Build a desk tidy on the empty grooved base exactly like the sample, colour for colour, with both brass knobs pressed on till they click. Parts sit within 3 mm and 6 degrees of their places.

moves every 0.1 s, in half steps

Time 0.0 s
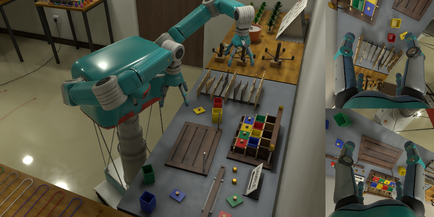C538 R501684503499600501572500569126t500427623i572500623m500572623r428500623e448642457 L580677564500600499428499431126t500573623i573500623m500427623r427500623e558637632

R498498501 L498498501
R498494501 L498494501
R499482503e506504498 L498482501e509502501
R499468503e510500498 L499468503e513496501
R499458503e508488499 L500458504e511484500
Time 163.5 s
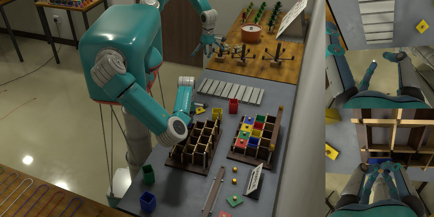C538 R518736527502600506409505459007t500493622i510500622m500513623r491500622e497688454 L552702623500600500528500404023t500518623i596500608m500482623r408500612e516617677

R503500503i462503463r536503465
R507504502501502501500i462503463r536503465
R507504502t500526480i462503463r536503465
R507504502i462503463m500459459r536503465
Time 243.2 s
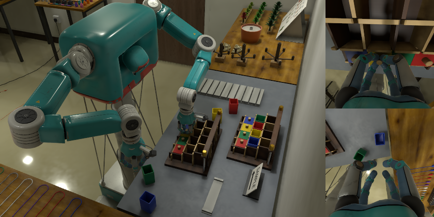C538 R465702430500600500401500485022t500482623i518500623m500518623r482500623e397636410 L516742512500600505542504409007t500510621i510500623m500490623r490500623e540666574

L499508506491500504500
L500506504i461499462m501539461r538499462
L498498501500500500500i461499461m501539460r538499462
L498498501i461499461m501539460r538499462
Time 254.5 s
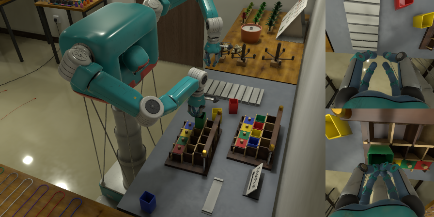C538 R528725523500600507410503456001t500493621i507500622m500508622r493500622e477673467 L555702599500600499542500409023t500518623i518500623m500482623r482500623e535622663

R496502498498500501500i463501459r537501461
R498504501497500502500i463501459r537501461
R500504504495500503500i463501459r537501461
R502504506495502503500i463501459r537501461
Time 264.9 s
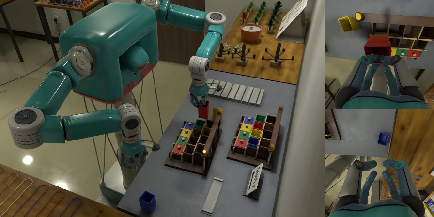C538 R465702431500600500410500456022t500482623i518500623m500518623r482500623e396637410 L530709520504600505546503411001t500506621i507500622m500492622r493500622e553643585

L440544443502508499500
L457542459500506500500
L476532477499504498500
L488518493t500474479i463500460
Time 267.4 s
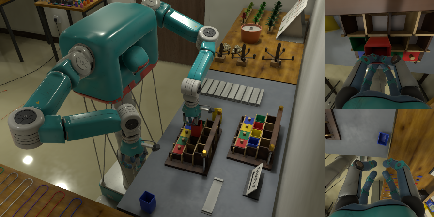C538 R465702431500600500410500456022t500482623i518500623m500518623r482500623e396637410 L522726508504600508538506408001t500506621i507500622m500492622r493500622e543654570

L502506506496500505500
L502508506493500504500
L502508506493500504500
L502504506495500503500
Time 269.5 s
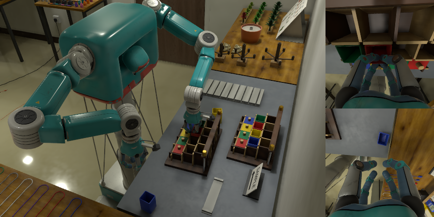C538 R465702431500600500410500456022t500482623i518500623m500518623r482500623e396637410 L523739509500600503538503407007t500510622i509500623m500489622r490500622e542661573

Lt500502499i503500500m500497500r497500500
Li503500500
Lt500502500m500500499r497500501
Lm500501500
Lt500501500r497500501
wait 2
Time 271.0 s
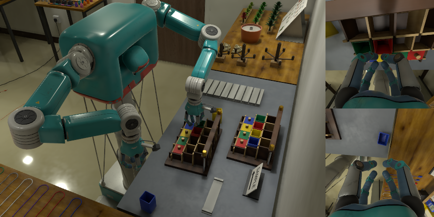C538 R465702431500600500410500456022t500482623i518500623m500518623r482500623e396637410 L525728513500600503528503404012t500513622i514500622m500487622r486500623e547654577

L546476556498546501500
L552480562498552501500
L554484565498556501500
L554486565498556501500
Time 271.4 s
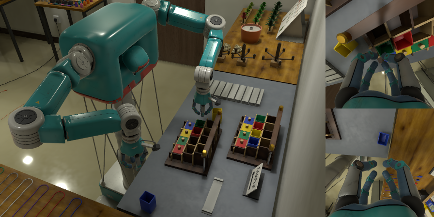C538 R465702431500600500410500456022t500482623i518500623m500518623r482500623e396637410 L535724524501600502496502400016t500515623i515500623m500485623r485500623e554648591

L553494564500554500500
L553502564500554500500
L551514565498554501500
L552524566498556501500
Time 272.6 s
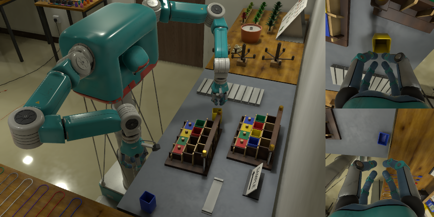C538 R465702431500600500410500456022t500482623i518500623m500518623r482500623e396637410 L559731552500600500423501436017t500515623i515500623m500485623r485500623e556644616

L495514503
L493528504
L493534504498500501500
L495534503
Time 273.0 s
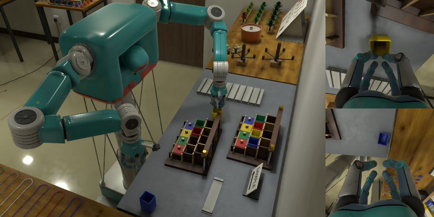C538 R465702431500600500410500456022t500482623i518500623m500518623r482500623e396637410 L558736552500600500423500436017t500515623i515500623m500485623r485500623e556648616

L497528502
L498520501
L500510500
L499504498
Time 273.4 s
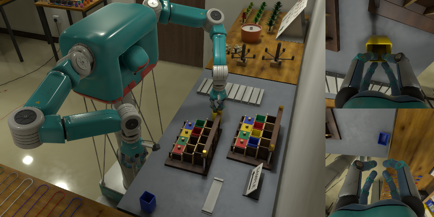C538 R465702431500600500410500456022t500482623i518500623m500518623r482500623e396637410 L558742553500600499423500436016t500515623i514500623m500485623r485500623e555651615

L498502501
hold
Lt500497500i498500500m500504500r503500500
Lt500496500i496500500m500505500r504500500
Lt500496500
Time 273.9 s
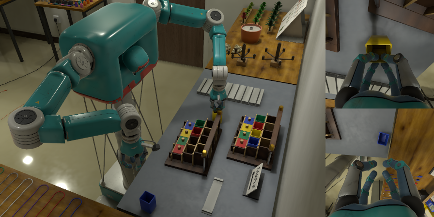C538 R465702431500600500410500456022t500482623i518500623m500518623r482500623e396637410 L557742553500600499423500436011t500512623i511500623m500488623r487500623e555651615

Lt500496500i496500501m500505500r504500500
Lt500496500i496500500m500505500r504500500
Lt500496500i501500500m500501500r505500500
Lt500495497i491500495m500509495r508500496
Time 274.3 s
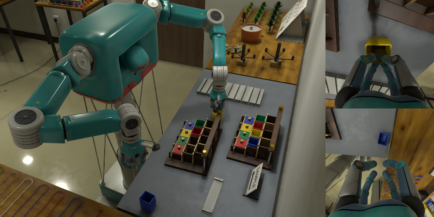C538 R465702431500600500410500456022t500482623i518500623m500518623r482500623e396637410 L557742553500600500423500436006t500509624i510500624m500490624r490500624e555651615

Lt500484488i474500481m500526481r524500482
Lt500474478i463500466m500537465r535500466
Lt500472476i462500461m500538461r536500462
Lt500474478i463500462m500537462r535500464
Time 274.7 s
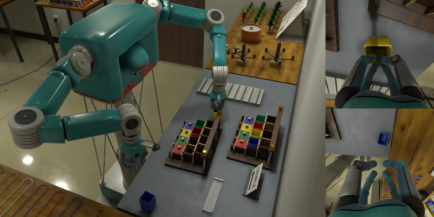C538 R465702431500600500410500456022t500482623i518500623m500518623r482500623e396637410 L557742553500600500423500436001t500507621i507500622m500492622r492500622e555651615

hold
hold
L498490501
L498482501e503484498
L499466498500498500500
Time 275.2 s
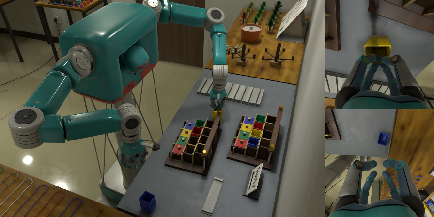C538 R465702431500600500410500456022t500482623i518500623m500518623r482500623e396637410 L557740553500600499423500436001t500507621i507500622m500492622r492500622e555650615

L497448495500496500500
L492426491500494500500
L488406484500490500500
L483392478501484497500
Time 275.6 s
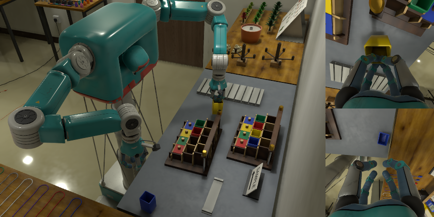C538 R465702431500600500410500456022t500482623i518500623m500518623r482500623e396637410 L556726551500600499426499433001t500506621i507500622m500492622r493500622e557641616

L476390470501478497500
L466404458500470500500
L454430444500462500500
L445460429501454497500
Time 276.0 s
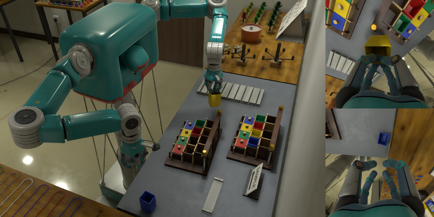C538 R465702431500600500410500456022t500482623i518500623m500518623r482500623e396637410 L547705539502600500446500416001t500506621i507500622m500492622r493500622e558632610

L438486418501446497500e495498411
L433504415501442497500e486510397
L433512415501442497500
L432518413500442496500
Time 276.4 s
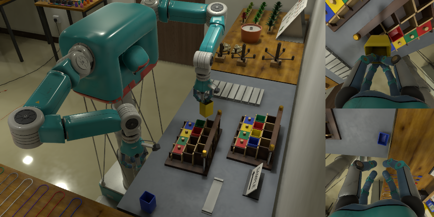C538 R465702431500600500410500456022t500482623i518500623m500518623r482500623e396637410 L533707521503600502486502401001t500506621i507500622m500492622r493500622e555634589

L433524415501440494500
L433528415502440496500
L436530420501444497500
L446530435501454497500
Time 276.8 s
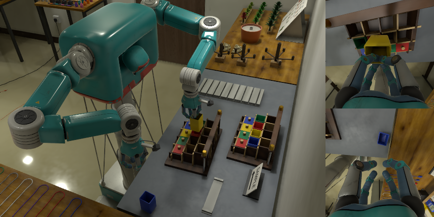C538 R465702431500600500410500456022t500482623i518500623m500518623r482500623e396637410 L520713503504600505528503404001t500506621i507500622m500492622r493500622e544641567

L460530452501466497500
L476526470499480498500
L490518488498492501500
hold
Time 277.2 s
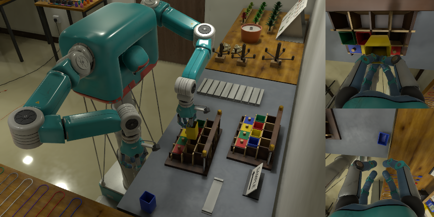C538 R465702431500600500410500456022t500482623i518500623m500518623r482500623e396637410 L515718497504600506541504409001t500506621i507500622m500492622r493500622e538646560

L498500501
L498498501499500498500
hold
hold
hold
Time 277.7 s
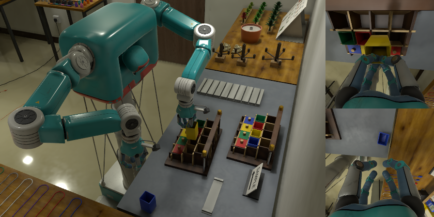C538 R465702431500600500410500456022t500482623i518500623m500518623r482500623e396637410 L515719497504600505541503409001t500506621i507500622m500492622r493500622e538646560

Lt501475479m501537461
L500498500503502501500
L503502498506502501500
L502506496507502503500
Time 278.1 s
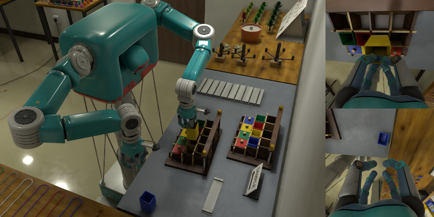C538 R465702431500600500410500456022t500482623i518500623m500518623r482500623e396637410 L516720497504600508540506409001t500506621i507500622m500492622r493500622e537646559

L502508496508502505500
L503508498t501475479m501537461
L502508499t501475479m501537461
L503508501t501475479m501537461
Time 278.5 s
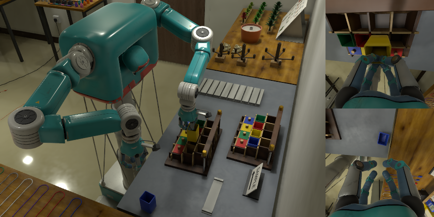C538 R465702431500600500410500456022t500482623i518500623m500518623r482500623e396637410 L517722496502599511539509408001t500506621i507500622m500492622r493500622e535648557

L504508500t501475479m501537461
L503508498t501475479m501537461
L502508499t501475479i463499461m501537461
L500508500t501475479m501537461
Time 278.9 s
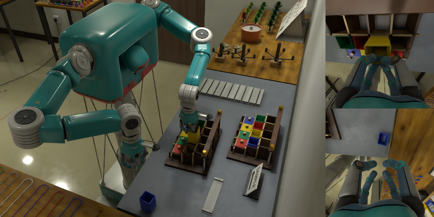C538 R465702431500600500410500456022t500482623i518500623m500518623r482500623e396637410 L517724496502599511539509408001t500506621i507500622m500492622r493500622e534649557

L500506500t501475480i463499462m501537461r535499464
L498504497t501475480i463499462m502537461r535499464
L495500496t501475480i463499462m502537461r535499464
L496500498498500501500t501475479i463499461m502537461
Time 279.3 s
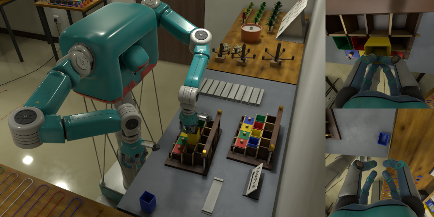C538 R465702431500600500410500456022t500482623i518500623m500518623r482500623e396637410 L517726495502599511539509408001t500506621i507500622m500492622r493500622e533650557

L498502501497500502500t501475479i463499461m502537461
L500506504496500505500t501475480i463499462m502537461r535499464
L500508504496500505500t501475480i463499462m502537461r535499464
L502508506493500504500t501475480i463499462m502537461r535499464
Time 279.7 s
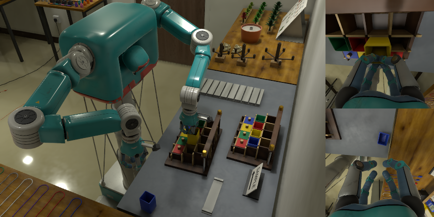C538 R465702431500600500410500456022t500482623i518500623m500518623r482500623e396637410 L517728496499600507539507408001t500506621i507500622m500492622r493500622e535652558

L502506506493500504500t501475480m502537461r535499464
L502502506t501476480m502537461r535499464
L499500503t501476480m502537461r535499464
Lt501476480m502537461r535499464
Lt501476480i463499462m502537461r535499464
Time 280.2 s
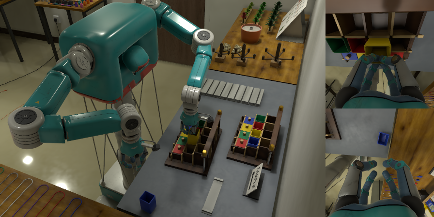C538 R465702431500600500410500456022t500482623i518500623m500518623r482500623e396637410 L518729497497600505539506408001t500507621i507500622m500492622r493500622e536653561

Lt501476480i463499462m502537461r535499464
L498502501t501476480i463499462m502537461r535499464
L498508501t501476480m502537461r535499464
L498518501t501476480i463499462m502537461r535499464
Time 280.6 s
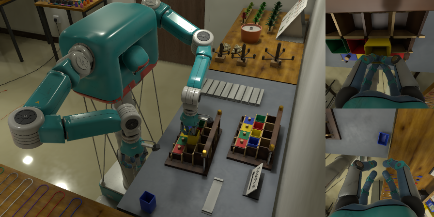C538 R465702431500600500410500456022t500482623i518500623m500518623r482500623e396637410 L518730497497600505539506408001t500507621i507500622m500492622r493500622e536653560

L498528501t501476480i463499462m502537461r535499464
L498532501t501476480i463499462m502537461r535499464
L498530501t501476481i463499462m502537461r535499464
L498522501t501476481i463499462m502537461r535499464
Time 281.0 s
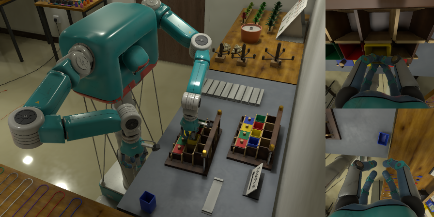C538 R465702431500600500410500456022t500482623i518500623m500518623r482500623e396637410 L518738497497600505539506408001t500506621i507500622m500492622r493500622e534657560

L498512501t501478482i465499466m502535465r533499468
L498504501t500489493i481499487m501519487r518499488
Lt500501500i501500500m500499500r499500500
Lt500502500i502500500m500498500r498500500
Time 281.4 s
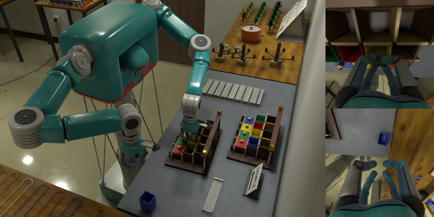C538 R465702431500600500410500456022t500482623i518500623m500518623r482500623e396637410 L518739497497600505539506408003t500508622i508500622m500492622r492500622e533659560

Lt500502500i503500500m500497500r497500500
Lt500502500i503500500m500497500r498500500
hold
Li502500500r499500500
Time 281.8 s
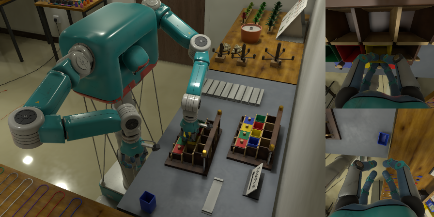C538 R465702431500600500410500456022t500482623i518500623m500518623r482500623e396637410 L518739497497600505539506408009t500511622i511500622m500488623r489500622e533659560

Lt500501499r499500499
hold
L500498500
Li501500500
hold
Rt500501500i499500500m500499500r501500500
R502508496500506500500t500504499i494500498m500494498r506500498 L498494501
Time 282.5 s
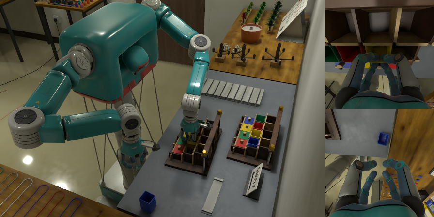C538 R465702431500600500410500456022t500482623i518500623m500518623r482500623e396637410 L518739497497600505539506408010t500511621i511500622m500488623r488500621e533659560

R506524491500512500500t500500501i500500501m500500501r500500501 L498486501r500500501
R512546485500520500500t500505498i492500497m500493497r507500497 L500474500
R515566479499526498500t500516491i478500487m500479487r521500487 L500462500t500500501i501500501m500499500
R513574482499524498500t500501500i498500500m500499500r501500500 L502456511t500501501r499500500
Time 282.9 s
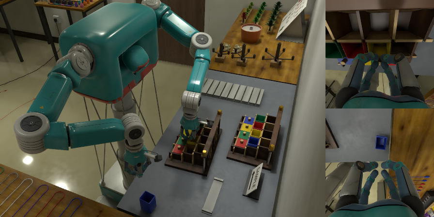C538 R468712427500600500405500470007t500489621i509500620m500510620r490500620e399644410 L518734497497600505539506408011t500512621i512500622m500488623r488500622e535656560

R507574488500516500500t500505497i492500496m500492496r508500496 L507454526t500502502i502500501m500498500r498500501
R504566495t500493504i509500505m500508505r492500505 L517456553497500499500t500502501
R500556500 L529460579t500503501i503500500m500497500r497500501
R498542501 L537466598t500505500i505500500m500496500r495500500
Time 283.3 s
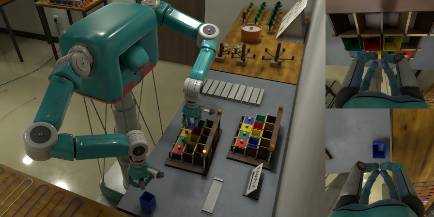C538 R469725425500600500403500477008t500489621i509500621m500510621r490500620e401653412 L521726505498600504539504408014t500513623i514500623m500486623r486500623e545649571

R498526501r496500502 L538468607500500500500i504500500m500496500r496500500
R498512501 L538470611t500503500
L540470614500500500500
R498498501 L539470616500500500500
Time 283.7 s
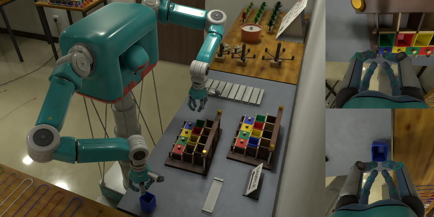C538 R469731425500600500403500477017t500485623i515500623m500515623r485500623e401655412 L529719528498600503539503408022t500518623i518500623m500482623r482500623e555642594

L537470614499500498500
L538470611
L542468613
L540468614500500500500e483454622
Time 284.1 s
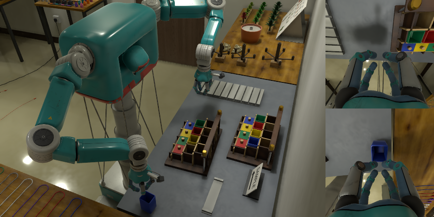C538 R469731425500600500403500477017t500485623i515500623m500515623r485500623e401655412 L539712556499600502539502408023t500518623i518500623m500482623r482500623e557634621

L539470613e471452618
L540470610499500498500e460454619
L540470610e449456609
L538470607e442458599
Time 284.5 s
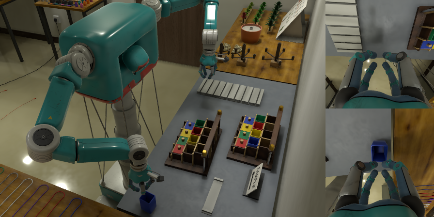C538 R469731425500600500403500477017t500485623i515500623m500515623r485500623e401655412 L547707577500600500539500408023t500518623i518500623m500482623r482500623e548624647

L534472597500500500500e441464583
L526478574
L516486551500500500500
L510492527
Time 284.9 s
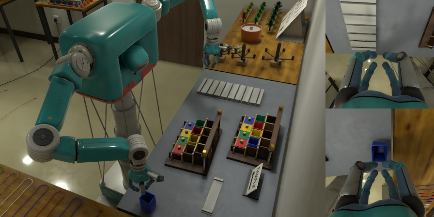C538 R469731426500600500403500477017t500485623i515500623m500515623r485500623e401655412 L554702597500600500539500408023t500518623i518500623m500482623r482500623e537618661

hold
hold
hold
R500498500500494500500
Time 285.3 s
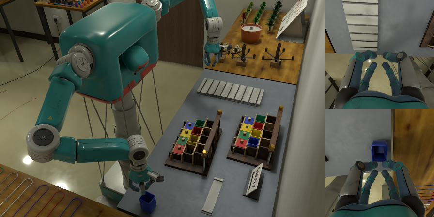C538 R469731425500600500403500477017t500485623i515500623m500515623r485500623e401655412 L554702598500600500539500408023t500518623i518500623m500482623r482500623e536618661

R501498497500484500500
R500496496500470500500
R498496494500458500500
R501498494500450500500
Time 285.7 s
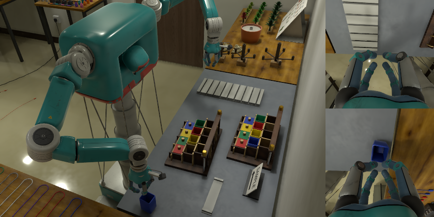C538 R469731425500600500408500461017t500485623i515500623m500515623r485500623e401654412 L554702598500600500539500408023t500518623i518500623m500482623r482500623e537618661

R503498493500446500500
R502498492500444500500 L498498501
R501498490501442502500
R500496493501442502500
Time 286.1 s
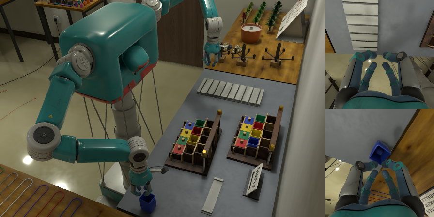C538 R469731423500600499431500428017t500485623i515500623m500515623r485500623e402653412 L554702598500600500539500408023t500518623i518500623m500482623r482500623e537618661

R500498493503442501500
R502498492502444499500
R501498490500444500500
R500498493500442500500
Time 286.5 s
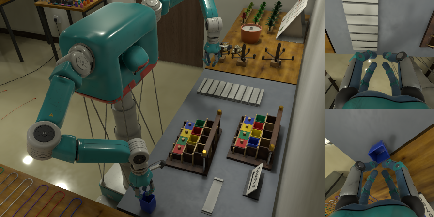C538 R470731421500600500473500404017t500485623i515500623m500515623r485500623e403651411 L554702598500600500539500408023t500518623i518500623m500482623r482500623e537618661

R501498494501442502500
R501496494501448502500
R500498493500454500500
R500498493500466500500
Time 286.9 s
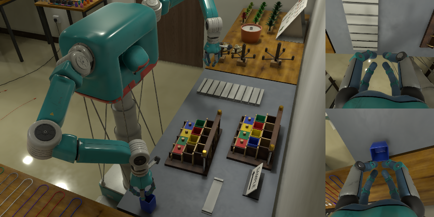C538 R470731420500600500508500400017t500485623i515500623m500515623r485500623e404650411 L554702598500600500539500408023t500518623i518500623m500482623r482500623e536618661

R501498497500478500500
R500496500500490500500
hold
R498498501500500500500
